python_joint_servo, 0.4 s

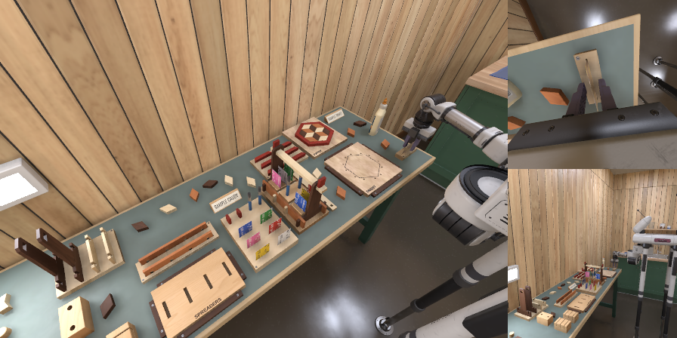R joints 98 83 -87 85 -98 93 76, 562 -479 48, -1 0 -100, -100 0 1, 24. Torso joints 676. Base. Camera 258 570 809, 58 -37 -72, -57 -82 -4
arm.servo_j([1.718, 1.444, -1.520, 1.483, -1.705, 1.615, 1.331])
arm.gripper.move(0.024)
torso.move(0.676)
base.move(0.000, 0.000, 0.000)

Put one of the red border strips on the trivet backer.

arm.servo_j([1.712, 1.484, -1.486, 1.502, -1.667, 1.654, 1.354])
arm.gripper.move(0.030)
